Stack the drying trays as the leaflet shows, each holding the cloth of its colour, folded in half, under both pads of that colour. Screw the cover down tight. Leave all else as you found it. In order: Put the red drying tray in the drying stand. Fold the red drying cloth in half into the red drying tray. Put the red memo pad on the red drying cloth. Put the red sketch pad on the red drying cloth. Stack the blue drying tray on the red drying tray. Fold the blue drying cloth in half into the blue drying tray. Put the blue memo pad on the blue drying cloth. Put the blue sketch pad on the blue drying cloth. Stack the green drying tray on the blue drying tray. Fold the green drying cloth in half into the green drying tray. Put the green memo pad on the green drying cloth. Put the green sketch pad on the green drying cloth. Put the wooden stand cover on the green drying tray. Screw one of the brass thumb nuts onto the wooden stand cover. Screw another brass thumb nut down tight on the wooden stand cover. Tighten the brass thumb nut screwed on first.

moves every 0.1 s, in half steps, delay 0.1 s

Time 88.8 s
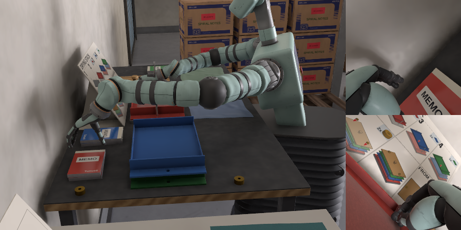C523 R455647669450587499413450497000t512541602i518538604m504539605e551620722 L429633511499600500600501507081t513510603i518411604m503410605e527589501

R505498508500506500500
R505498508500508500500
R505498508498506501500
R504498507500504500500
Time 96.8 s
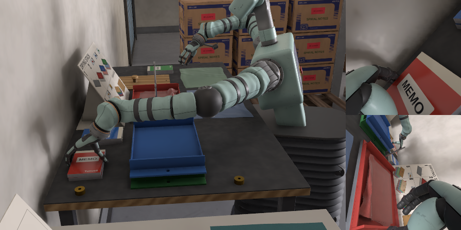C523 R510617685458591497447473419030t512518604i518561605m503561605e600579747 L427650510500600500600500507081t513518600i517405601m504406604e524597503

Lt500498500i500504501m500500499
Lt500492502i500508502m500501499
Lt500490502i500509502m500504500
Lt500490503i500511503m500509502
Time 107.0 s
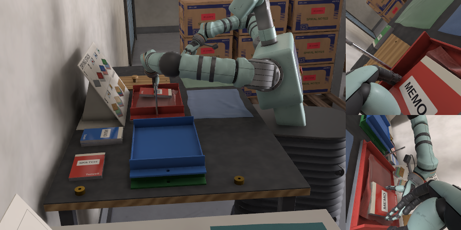C523 R510617686458590497447473420030t512518604i518561605m503561605e600579747 L475644660499600500504500400081t513515601i518407602m504408605e498586569

L502506496
L503506498
L503508498
L502508496
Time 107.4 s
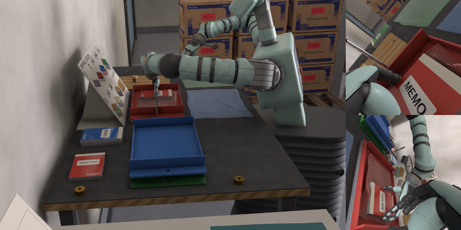C523 R510617686458590497447473419030t512518604i518561605m503561605e600579747 L475646660499600500504500400081t514516601i517407602m504408605e497587569

L502496499
L502494499
hold
Lt498485503
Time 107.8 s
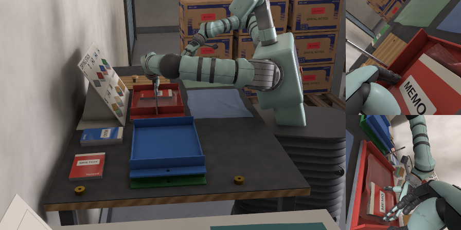C523 R510617686458590497447473420030t512518604i518561605m503561605e600579747 L475646660500600500504500400081t513515601i517407602m504408605e497588569

hold
L502498496
Lt499487503i500508503m500509501
Lt499494502i500503502m500504501
Lt500501500i500499500m500499500
Lt500501499m500499499
Lt500501499i500498499m500498499
Lt500502499i500498499m500498499
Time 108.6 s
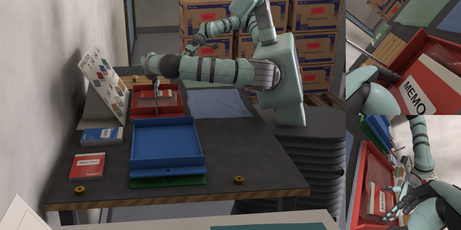C523 R510617686458590497447473420030t512518604i518561605m503561605e600579747 L475646660499600500504500400081t513517600i517405602m504406604e497588568

Lt500503498i500496497m500496497
Lt500506496i501492494m500494495
Lt498503498i501494496
Lt499500500i501497497
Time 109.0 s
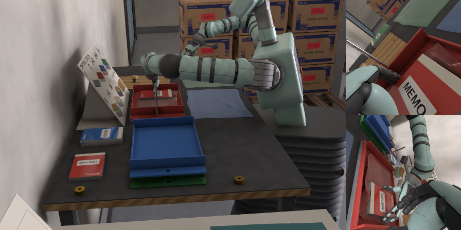C523 R510617686458590497447473420030t512518604i518561605m503561605e600579747 L475646660499600500504500400081t513522597i517401600m504401600e497587569

Li500499498m500500499
Li500499498
Li500498498
Li500497497
Li500497497
Li500497497
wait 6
L503492498
L503486498
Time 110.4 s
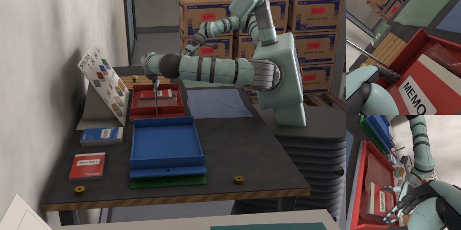C523 R510617686458590497447473420030t512518604i518561605m503561605e600579747 L475646660499600500504500400081t512521598i517403601m504401599e497587569

L501478497
L501470497i501497497m500499500
L501462494i501495496
L503454491i500497497
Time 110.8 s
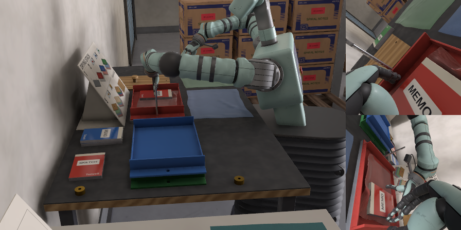C523 R510617686458590497447473420030t512518604i518561605m503561605e600579747 L475641660499600500504500400081t512521598i518403601m504400599e498584568

L502444484t500501499i500495496m500499499
L502438477t501500500i500498498m499500500
L503434472t500502498i500495496m500499499
L501430464t500500499i500498498m500500501e507466474
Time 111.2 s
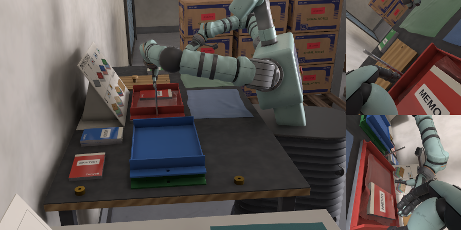C523 R510617686458590497447473420030t512518604i518561605m503561605e600579747 L475629656499600500504500400081t513521598i517402600m503399599e499578563

L501432454499498498500t500502499i500494496m500498499e511462465
L502438444499496498500t500500501i500498497m500499500
L501444431500494500500t500502499i501494495m500498498
L500448419500490500500t500499500i500500498m500501500
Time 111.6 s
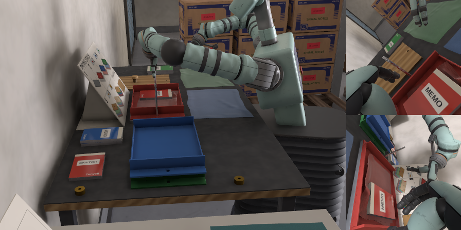C523 R510617686458590497447472420030t512518604i518561605m503561605e600579747 L475615646499600500506500400081t513523597i517399598m503398598e502570552

L500452412499488498500t500502498i500498498m500498498
L500456407499488498500i500499499
L495464403499486498500
L491472401499482498500t500501499i500499499e536488427
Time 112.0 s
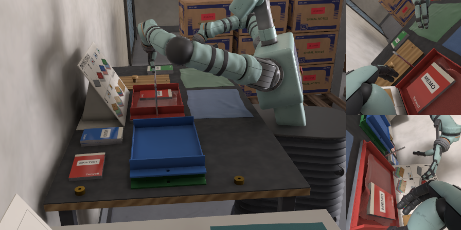C523 R510617686458590497447473420030t512518604i518561605m503561605e600579747 L475605627500600500515500401081t513524595i518397596m503396596e508566534

L489482398499478498500t500501499
L485492395500476500500t500501499i500499499m500499499
L481498393500474500500
L480500394499472498500
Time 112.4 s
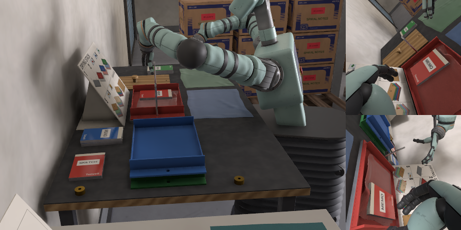C523 R510617686458590497447473419030t512518604i518561605m503561605e600579747 L472602604500600501532501405081t513526594i518396595m503395596e518567518

L480502394497472499500
L480502394497472499500t500501500i500499500
L480500394500472500500
L481502396500472500500
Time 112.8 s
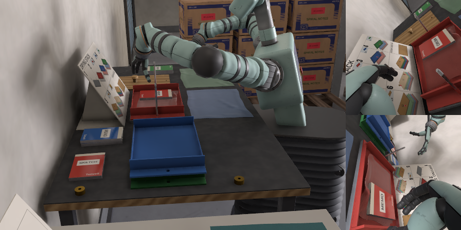C523 R510617686458590497447473419030t512518604i518561605m503561605e600579747 L467603580500600501552500414081t513526594i518395594m503395595e529569505

L477504398497470499500
L475506402497470499500
L472510411498468501500
L467514419498466501500
